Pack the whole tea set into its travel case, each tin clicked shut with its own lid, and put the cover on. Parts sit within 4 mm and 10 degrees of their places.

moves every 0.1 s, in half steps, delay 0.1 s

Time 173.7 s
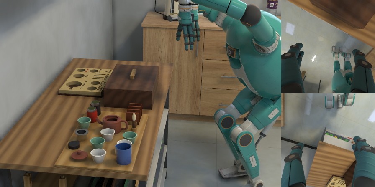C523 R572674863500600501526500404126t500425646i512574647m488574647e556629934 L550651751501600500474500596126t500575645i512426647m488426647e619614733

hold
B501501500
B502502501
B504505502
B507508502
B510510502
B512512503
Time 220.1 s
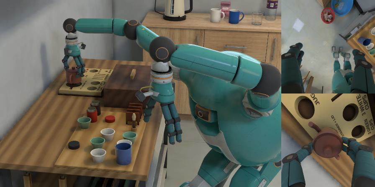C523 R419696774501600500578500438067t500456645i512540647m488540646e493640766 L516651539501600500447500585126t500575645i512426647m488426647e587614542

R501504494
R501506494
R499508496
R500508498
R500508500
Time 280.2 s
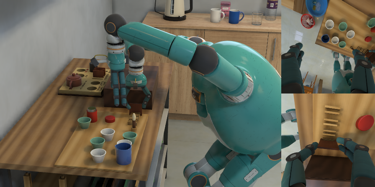C523 R497703694500600500400500496047t500466645i512527646m488534647e485649767 L481651603501600500479500598126t500575645i512426647m488426647e549613581

Rt500511498i500494499m500487498
R500498500m500486498
R500484500
R498464502
R495440507
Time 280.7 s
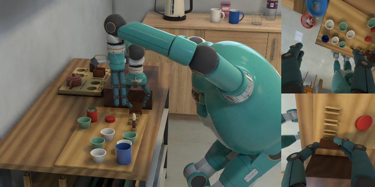C523 R497700694500600500400500496044t500468645i512522645m488535647e485647768 L481651603501600500479500598126t500575645i512426647m488426647e549613581

R491422518
R477416544
R463418571e529462566
R453436593e539472585
R446454604
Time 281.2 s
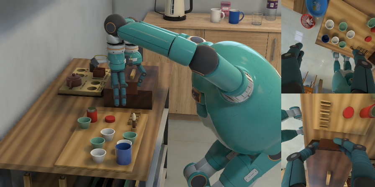C523 R489679709500600500400500496044t500468645i512522645m488535647e491638782 L481651603501600500479500598126t500575645i512426647m488426647e549613581

R445472609
R443482611
R442490613
R442496613
R442498613
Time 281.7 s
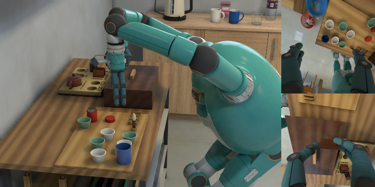C523 R473674739501600499400501496044t500468645i512522645m488535647e505639803 L481651603500600500479500598126t500575645i512426647m488426647e549613581

R440500613
R440506613e538496534
R442510611
R443514611
R445526609
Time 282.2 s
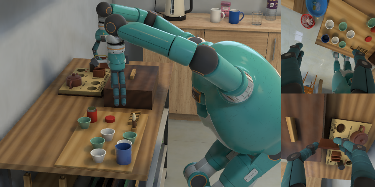C523 R457676770501600499400501496044t500468645i512522645m488535647e514640812 L481651603500600500479500598126t500575645i512426647m488426647e549613581

R449538598
R457550582
R469556558
R483556531502502502500
R494544511
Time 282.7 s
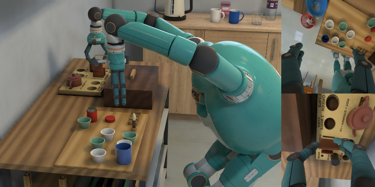C523 R446689790501600499400501497044t500468645i512522645m488535647e515644814 L481651603500600500479500598126t500575645i512426647m488426647e549613581

R499528504
R500512500
hold
hold
R500500500
hold
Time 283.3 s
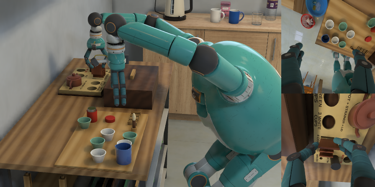C523 R446693790500600500400500497044t500468645i512522645m488535647e516644815 L481651603501600500479500598126t500575645i512426647m488426647e549613581

R500504500
R502508502
R502510502
R502510500
R500510500
R500508500
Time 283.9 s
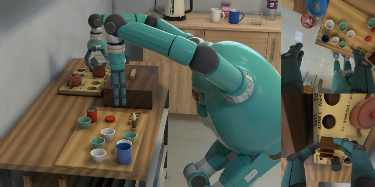C523 R447695790500600500400500497044t500468645i512522645m488535647e516645815 L481651603501600500479500598126t500575645i512426647m488426647e549613581

R500508500
R500510500500498500500
R500510500
R500510500
R500508500
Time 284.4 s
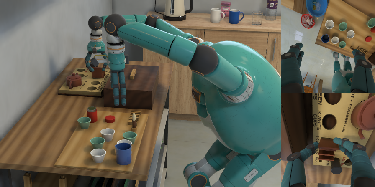C523 R447697790500600500400500496044t500468645i512522645m488535647e516645815 L481651603501600500479500598126t500575645i512426647m488426647e549613581

R500506500
R500504500
R500504500
R500504500
R500504500
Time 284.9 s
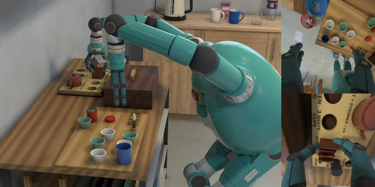C523 R447699790500600500400500496044t500468645i512522645m488535647e516646816 L481651603501600500479500598126t500575645i512426647m488426647e549613581

R500506500
R500508500
R500510498
R500510498
R500510500
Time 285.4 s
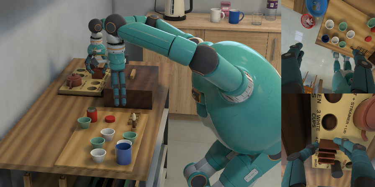C523 R447701790500600500400500496044t500468645i512522645m488535647e516646816 L481651603501600500479500598126t500575645i512426647m488426647e549613581

R500508500
R500508500
R500508500
hold
R500502500
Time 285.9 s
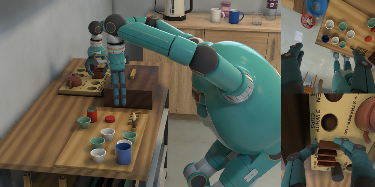C523 R447703790500600500400500496044t500468645i512522645m488535647e516647816 L481651603501600500479500598126t500575645i512426647m488426647e549613581

hold
hold
Rt500505499m500492499 L511502490
R500500500t500499500m500499500 L523504478
Rt500498500i500502500m500502500 L536506463
R500500500t500498500i500503500m500503500 L549510453
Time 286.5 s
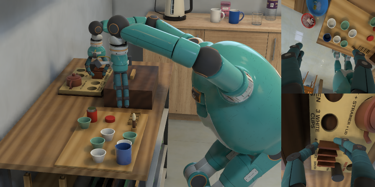C523 R447703790500600500400500496045t500466645i512522645m488535647e517647816 L485651599500600500479500598126t500575645i512426647m488426647e552614579

R500496500t500497500i500505500m500504500 L563512441e559534450
R500492500t500493500i500513501m500507500 L575512429
R500478500t500492500i500517501m500507499 L579514424
R502464498i500514501m500503499 L579514424
R505446483i500509501 L572514431e563546467
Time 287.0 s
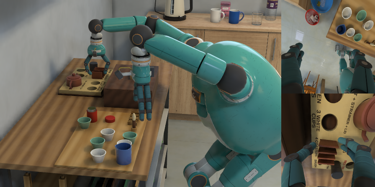C523 R447699790500600500400500496066t500458645i512538646m488543647e517646816 L506655579500600500479500598126t500575645i512426647m488426647e573625564

R512436462e497482492 L566514436
R520444426500498500500t500499500e490482488 L554512446
R529460394500496500500 L544508458
R532476379 L530504473
R534486377498498500500 L517502483
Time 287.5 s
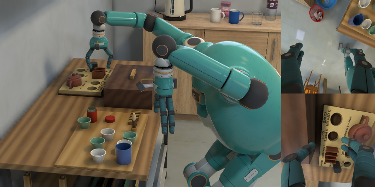C523 R452686771500600500400500495069t500457645i512542647m488542646e514643813 L519658567500600500479500598126t500575645i512426647m488426647e585632560

R534494377498496498500
R536498376e451500451
R536500376500498500500e450500445
R534500377500498500500e449500438
R533500373498496500500
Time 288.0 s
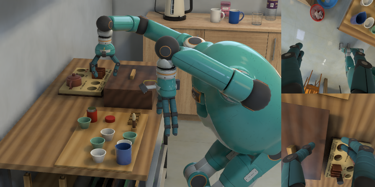C523 R462685737500600500400500492069t500456645i512542647m488542646e502643801 L521658565501600500479500598126t500575645i512426647m488426647e587633560

R536500374
R536500374500498500500
R536500376500498498500e457498400
R536500374498496498500e467490398
R536500374498496500500
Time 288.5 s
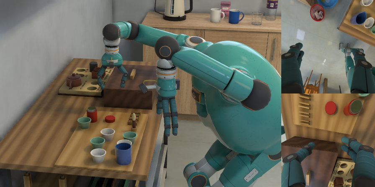C523 R472685703500600500401500490069t500456645i512542647m488542646e488643777 L521658565501600500479500598126t500575645i512426647m488426647e587633560

R536500376
R536500374500498500500
R536502376500496500500
R536504376498496500500
R536510376e520494387
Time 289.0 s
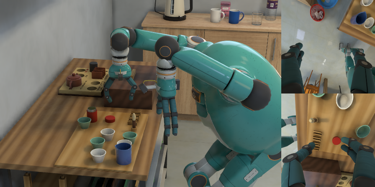C523 R483685666500600500401500486069t500456645i512542647m488542646e485642738 L521658565501600500479500598126t500575645i512426647m488426647e587633560

R534516379498498500500
R532526389
R529538404498496500500
R521546430 L500500500
R511548458
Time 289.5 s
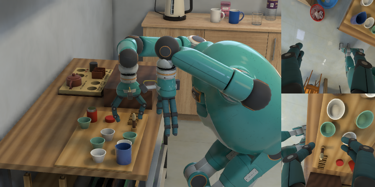C523 R491692639500600500401500484069t500456645i512542647m488542646e492644715 L521658565501600500479500598126t500575645i512426647m488426647e587633560

R505542479 L500500500
R501528494
R500512498
R500504500500498502500
hold
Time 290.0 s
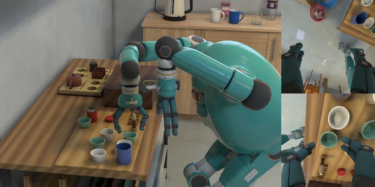C523 R492700635500600500401500483069t500456645i512542647m488542646e495649709 L521658565501600500479500598126t500575645i512426647m488426647e587633560

R500500500500500500500
R498502500t500504500i500496500m500496500
R498518500t500505500i500495500m500495500
R500532498t500505500i500495500m500495500
R500534498502500498500t500505500i500495500m500495500
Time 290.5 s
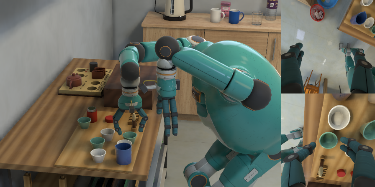C523 R492704635500600500401500483061t500461645i512538647m488538646e494651709 L521658565501600500479500598126t500575645i512426647m488426647e587633560

R500526498t500505500i500495500m500495500
R500514500500500500500t500505500i500495500m500495500
Rt500505500i500495500m500495500
Rt500505500i500495500m500495500
Rt500505500i500495500m500495500
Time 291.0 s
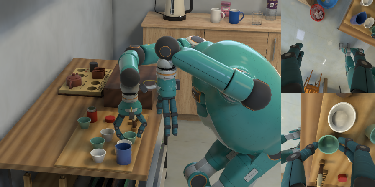C523 R492707635500600500401500483047t500467646i512531647m488532647e494653709 L521658565501600500479500598126t500575645i512426647m488426647e587633560

Rt500502500i500498500m500499500
Rt500505499i500496499m500497500
Rt500509498i500493498m500494499
R500496500t500510497i500492498m500493498
R500484500t500511497i500491498m500492498
R498466502
R494446513t500510498
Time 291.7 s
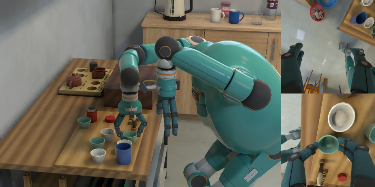C523 R492706635500600500401500483045t500469645i512531647m488531646e494652709 L521658565501600500479500598126t500575645i512426647m488426647e587633560

R489430530
R479426556e478458552
R467432583e471464580
R460446602e467476597
R459466608e470490602
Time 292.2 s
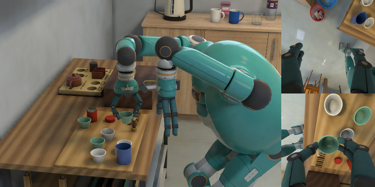C523 R487688647500600500401500483045t500469645i512531647m488531646e490643720 L521658565501600500479500598126t500575645i512426647m488426647e587632560

R458478612e477492607
R458484610e488484608
R456492615e496484608
R458494612e504488607
R456500615
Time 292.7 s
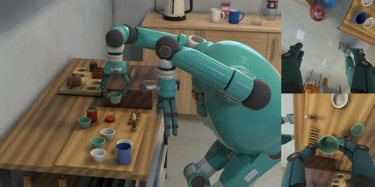C523 R474682680500600500401500483045t500469645i512531647m488531646e485639756 L521658565501600500479500598126t500575645i512426647m488426647e587633560

R454500613
R456500613
R458500612
R458500612e530498582
R456500615
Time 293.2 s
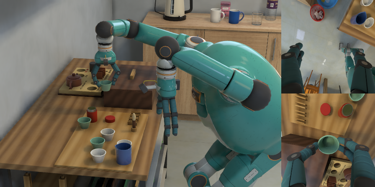C523 R463682709501600500401500483045t500469645i512531647m488531646e489641777 L521658565501600500479500598126t500575645i512426647m488426647e587633560

R456504615
R456510615
R458516612
R460524610
R462538600
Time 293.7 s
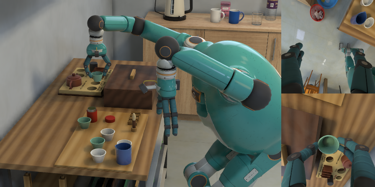C523 R451684740501600500401501483045t500469645i512531647m488531646e498643795 L521658565501600500479500598126t500575645i512426647m488426647e587633560

R469548582
R479554556e516510522
R489554530
R494540513
R498528502
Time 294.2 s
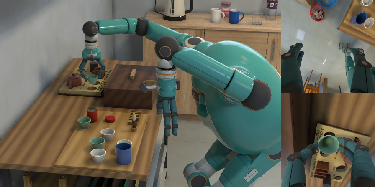C523 R444697759501600500401501483045t500469645i512531647m488531646e503646803 L521658565501600500479500598126t500575645i512426647m488426647e587633560

R500514498
hold
hold
R498504498
R495510497
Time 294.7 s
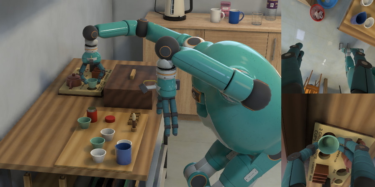C523 R444701760501600500401501483045t500469645i512531647m488531646e503648804 L521658565501600500479500598126t500575645i512426647m488426647e587633560

R497516496
R500520498
R500520500
R500518500
R500514500
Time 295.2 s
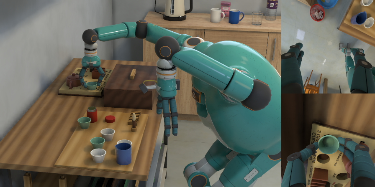C523 R443706759501600500401501483045t500469645i512531647m488531646e503650804 L521658565501600500479500598126t500575645i512426647m488426647e587633560

R500510500
hold
hold
hold
Rt500505499i500496499m500496499
R500498498t500501500i500499500m500500501
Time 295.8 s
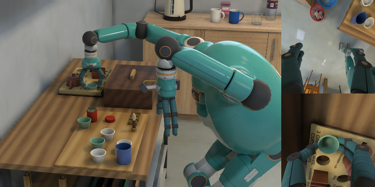C523 R443708759501600500401501483045t500469645i512531646m488531646e503650804 L521658565501600500479500598126t500575645i512426647m488426647e587633560

Rt500499500i500501500m500502500
R500498500t500497500i500503500m500503500
R500496500t500496500i500504500m500504500
R500492500t500493500i500507500m500506500
R500480500m500505500
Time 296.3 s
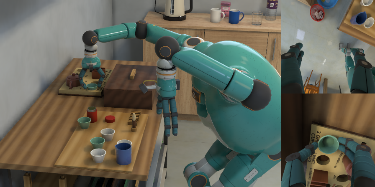C523 R443706759501600500401500483055t500463645i512535647m488536647e502650804 L521658565501600500479500598126t500575645i512426647m488426647e587633560

R500464500
R505444491
R512430476
R528430447e491470481
R543440420
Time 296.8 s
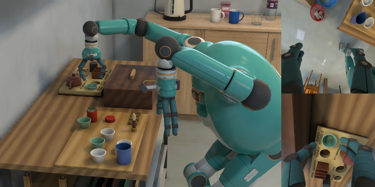C523 R445693755500600500401500484062t500460645i512539647m488539647e502646802 L521658565501600500479500598126t500575645i512426647m488426647e587633560

R553454402
R555470393500500500500
R555484391
R555492391
R557494389e467492437
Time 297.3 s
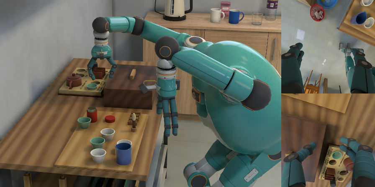C523 R460684728500600501401500483062t500460645i512539647m488539647e496642792 L521658565501600500479500598126t500575645i512426647m488426647e587633560

R557498391e470486432
R557500393
R557502391
R557500391
R558500389
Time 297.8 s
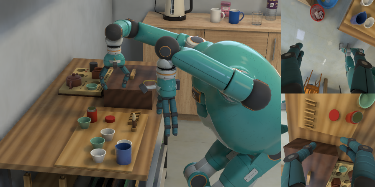C523 R477683695500600501401500483062t500460645i512539647m488539647e486640767 L521658565501600500479500598126t500575645i512426647m488426647e587633560

R557502389
R555504393e497486399
R552506400
R549510407
R538518427
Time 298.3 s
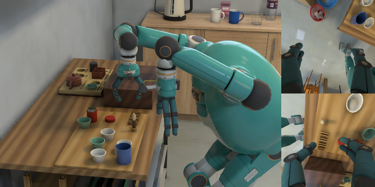C523 R491684669500600501401500484062t500460645i512539647m488539647e485637744 L521658565501600500479500598126t500575645i512426647m488426647e587633560

R530522446
R517524469
R506520487
R500512498
hold
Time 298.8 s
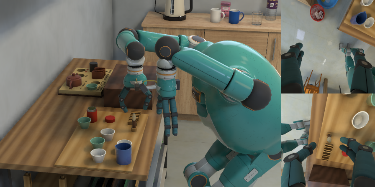C523 R497690659500600501401500484062t500460645i512539647m488539647e487640732 L521658565501600500479500598126t500575645i512426647m488426647e587633560

hold
hold
R500508500t500505500i500495500m500495500
R500518500
R500524502t500505500i500495500m500495500
R500524502t500505500i500495500m500495500
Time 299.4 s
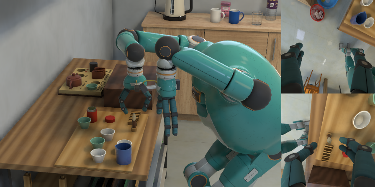C523 R497692659500600500401500484056t500463645i512536647m488536647e487641732 L521658565501600500479500598126t500575645i512426647m488426647e587633560

R500526502t500505500i500495500m500495500
R500528502t500505500i500495500m500495500
R500526500t500505500i500495500m500495500
R500524500498500502500t500505500i500495500m500495500
R500524500t500505500i500495500m500495500
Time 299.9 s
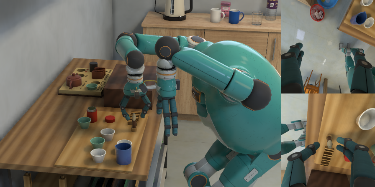C523 R497700659500600500401500483041t500471645i512529647m488528647e486646733 L521658565501600500479500598126t500575645i512426647m488426647e587633560

R498520502500500500500t500505500i500495500m500495500
R500516500t500505500i500495500m500495500
R500514500t500505500i500495500m500495500
R500510500t500505500i500495500m500495500
R500506500t500505500i500495500m500495500
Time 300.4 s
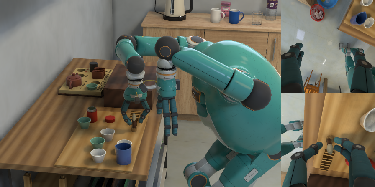C523 R497704659500600500401500483027t500478645i512522647m488522647e485648733 L521658565501600500479500598126t500575645i512426647m488426647e587633560

Rt500505500i500495500m500495500
Rt500504500i500495500m500495500
Rt500504500i500495500m500495500
Rt500504500i500495500m500495500
Rt500504500i500495500m500495500
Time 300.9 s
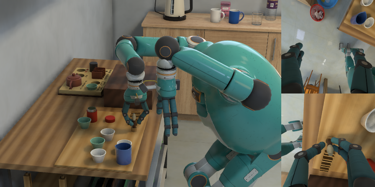C523 R497705659500600500401500483013t500485645i512515647m488515647e485649733 L521658565501600500479500598126t500575645i512426647m488426647e587633560

Rt500504500i500495500m500495500
Rt500504500i500495500m500495500
R500498500t500499500i500497500m500499500
R500484500t500503499i500498499m500497499e502484500
R500464502t500506497i500496497m500495497
